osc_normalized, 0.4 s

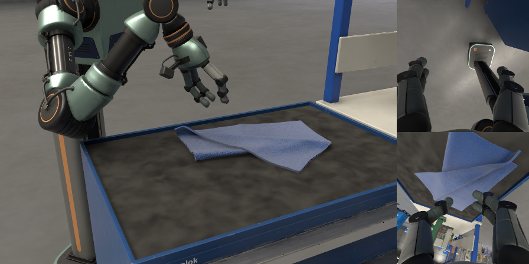R 520 -306 1075, 42 25 -87, -84 47 -27, 36, tips 0 -27 146, 12 26 147, -12 26 147. L 314 326 1220, 0 0 -100, 0 -100 0, 126, tips 0 75 145, 12 -74 147, -12 -74 147. Camera 785 -1105 1350, -33 86 -39, 94 35 -1

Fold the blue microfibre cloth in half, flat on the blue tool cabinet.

[0.485, -0.160, -0.017, 0.209, 0.133, -0.318, 0.43, 0.000, 0.000, 0.000, 0.000, 0.000, 0.000, 0.000, 0.000, 0.000, -0.002, -0.002, 0.001, 0.000, 0.000, 0.000, -1.00, 0.000, 0.000, 0.000, 0.000, 0.000, 0.000, 0.000, 0.000, 0.000]
